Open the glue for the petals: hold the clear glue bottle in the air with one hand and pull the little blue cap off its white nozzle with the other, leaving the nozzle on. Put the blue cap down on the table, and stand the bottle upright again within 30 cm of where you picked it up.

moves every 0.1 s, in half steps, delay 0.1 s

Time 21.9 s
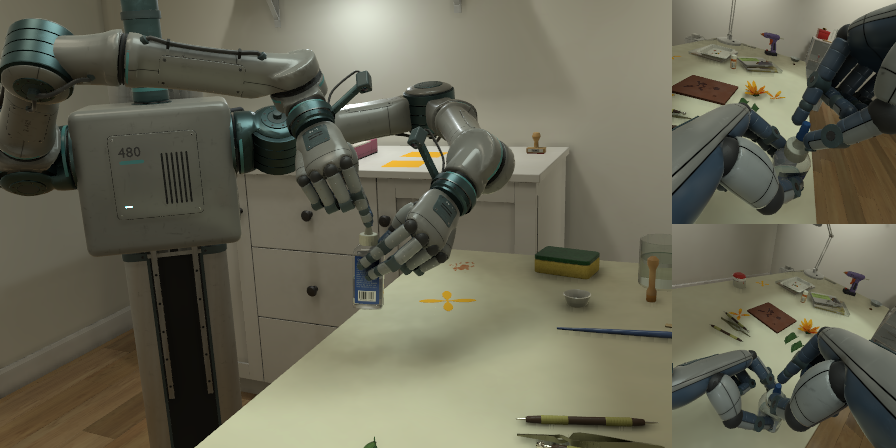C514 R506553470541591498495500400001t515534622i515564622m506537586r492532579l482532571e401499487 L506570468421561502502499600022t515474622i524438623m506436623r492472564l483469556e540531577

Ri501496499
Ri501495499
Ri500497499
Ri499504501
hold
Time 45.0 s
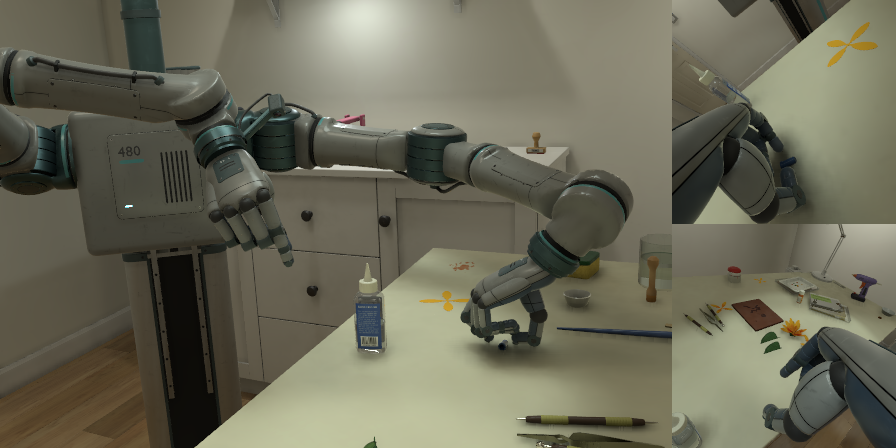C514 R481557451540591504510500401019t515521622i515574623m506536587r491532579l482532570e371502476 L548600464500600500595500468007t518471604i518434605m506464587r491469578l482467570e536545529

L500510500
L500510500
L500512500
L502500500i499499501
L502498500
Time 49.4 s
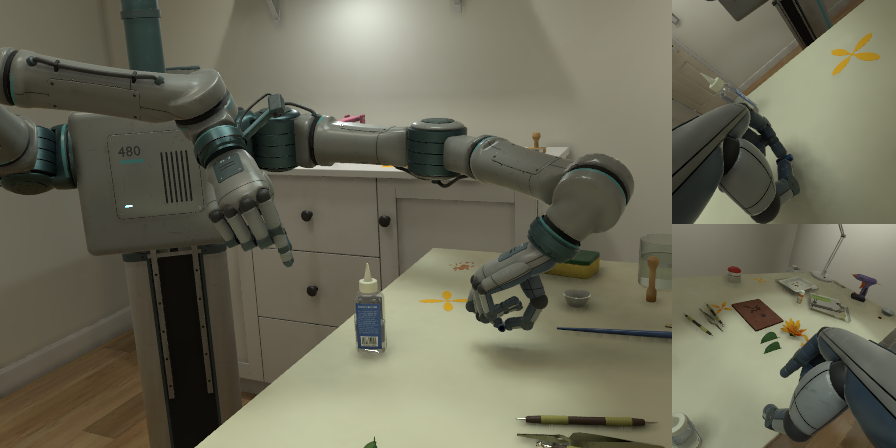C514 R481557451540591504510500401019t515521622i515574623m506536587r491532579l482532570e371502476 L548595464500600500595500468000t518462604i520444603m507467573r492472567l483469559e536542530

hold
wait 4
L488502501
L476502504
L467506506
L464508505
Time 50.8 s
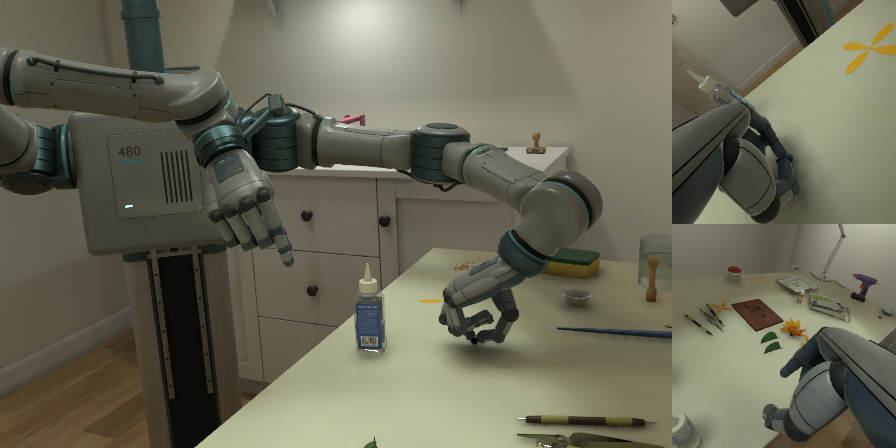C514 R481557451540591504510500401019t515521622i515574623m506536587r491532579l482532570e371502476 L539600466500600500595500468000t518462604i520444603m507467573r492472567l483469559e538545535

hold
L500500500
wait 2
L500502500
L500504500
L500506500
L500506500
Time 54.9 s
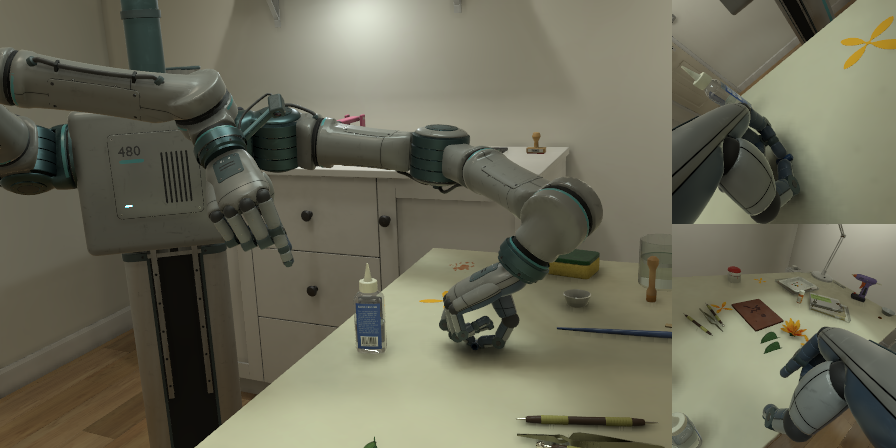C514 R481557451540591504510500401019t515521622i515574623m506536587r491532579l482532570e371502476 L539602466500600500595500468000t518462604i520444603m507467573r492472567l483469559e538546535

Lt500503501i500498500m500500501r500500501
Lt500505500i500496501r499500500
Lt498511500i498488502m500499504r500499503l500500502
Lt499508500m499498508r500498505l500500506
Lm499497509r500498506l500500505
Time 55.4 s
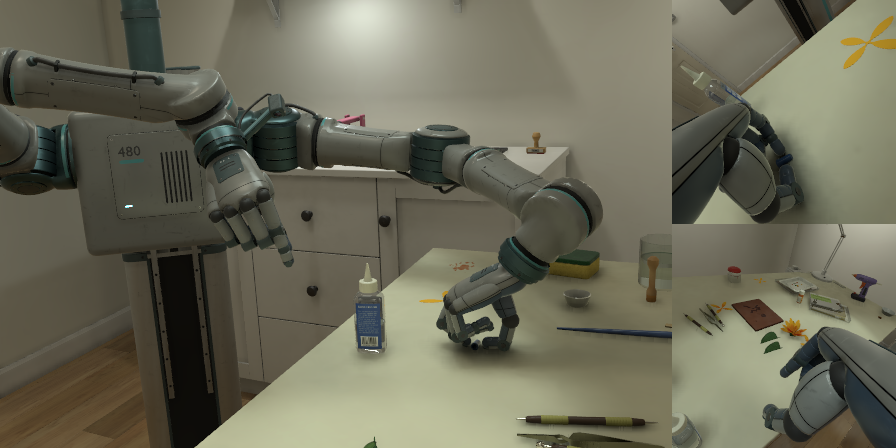C514 R481557451540591504510500401019t515521622i515574623m506536587r491532579l482532570e371502476 L539602466500600500595500468004t517470604i519436604m507467576r492471569l483469560e538546535

Li499496501m499498508r499498506l500500505
Lm500499503r499499503l500500504
Lm500499503r500499503l500500504
L500500500m500499503
Li499499501l500499502
L500496500r500500501
L500492500l500499501
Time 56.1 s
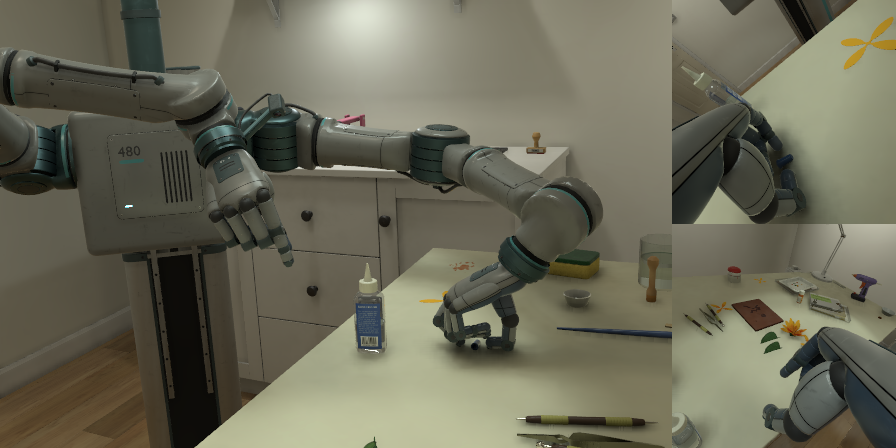C514 R481557451540591504510500401019t515521622i515574623m506536587r491532579l482532570e371502476 L539602466500600500595500468010t517473604i517431605m506464587r492468577l482469568e538545535

L500484500i500501500l500499502
L500472500
L502458501
L507442502l500499501
L518428508
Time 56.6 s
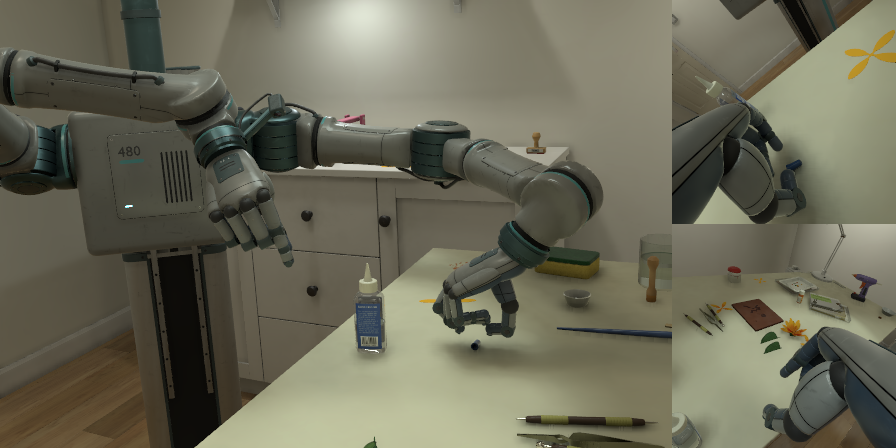C514 R481557451540591504510500401019t515521622i515574623m506536587r491532579l482532570e371502476 L539595466500600500595500468010t517473604i517431606m506464587r492468579l482468570e538543535

L530418513
L535424516
L534434514
L527452510
L518468508
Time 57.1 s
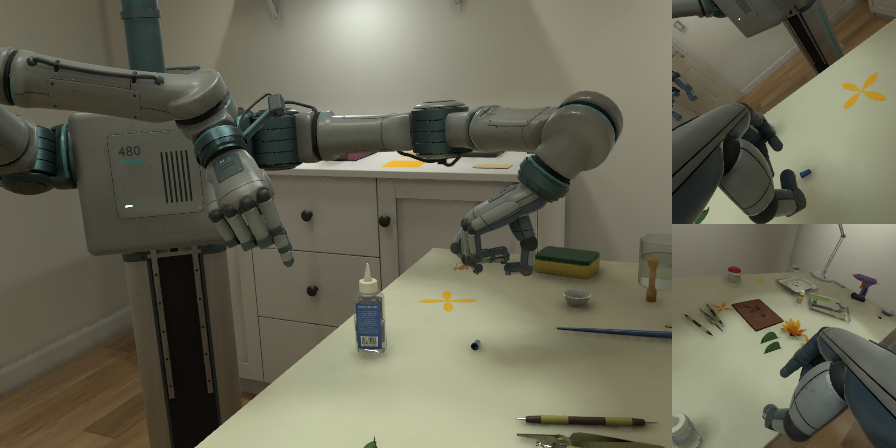C514 R481557451540591504510500401019t515521622i515574623m506536587r491532579l482532570e371502476 L547575469500600500595500468010t517473604i517431606m506464587r492468579l482468570e539535536

L512482505e499478494
L505492503
L500498500
hold
hold
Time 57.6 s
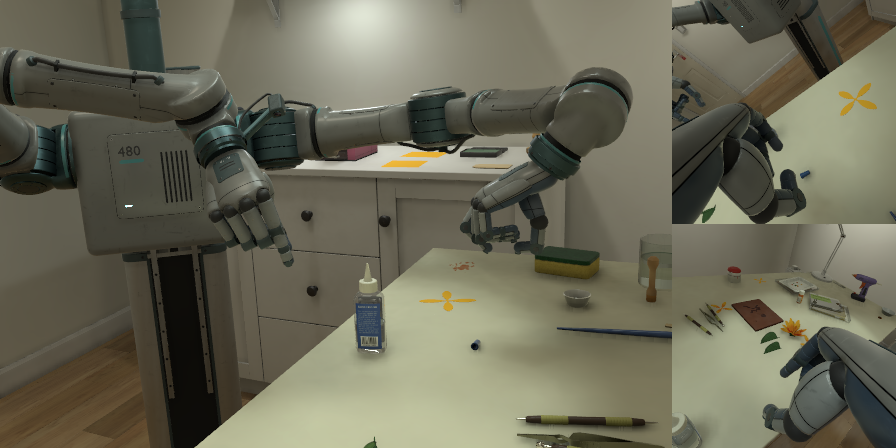C514 R481557451540591504510500401019t515521622i515574623m506536587r491532579l482532570e371502476 L550570470500600500595500468010t517473604i517431606m506464587r492468579l482468570e538530535

hold
hold
hold
hold
hold
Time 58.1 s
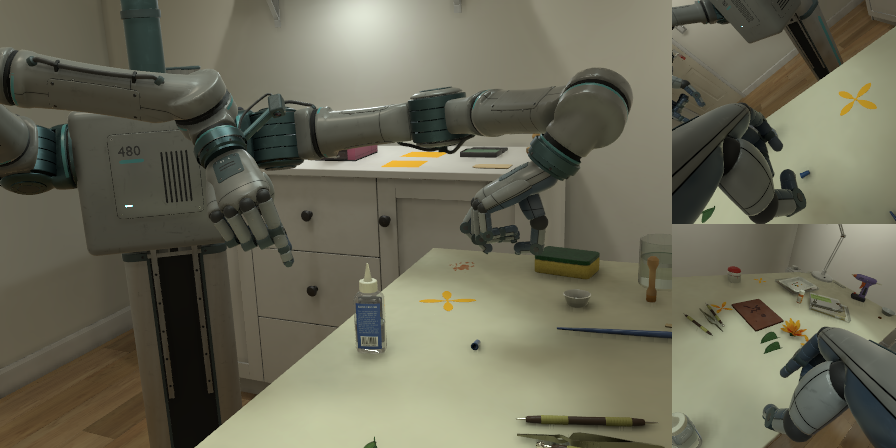C514 R481557451540591504510500401019t515521622i515574623m506536587r491532579l482532570e371502476 L550570470500600500595500468010t517473604i517431606m506464587r492468579l482468570e538530535

hold
hold
hold
hold
hold
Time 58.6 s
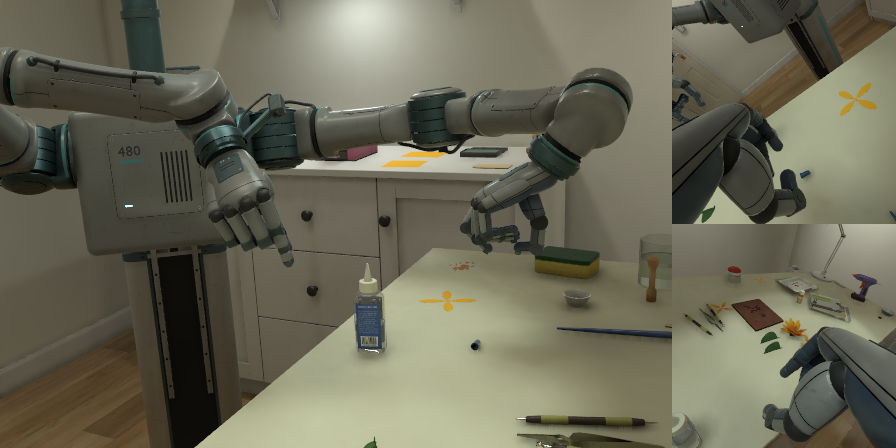C514 R481557451540591504510500401019t515521622i515574623m506536587r491532579l482532570e371502476 L550570470500600500595500468010t517473604i517431606m506464587r492468579l482468570e538530535

done
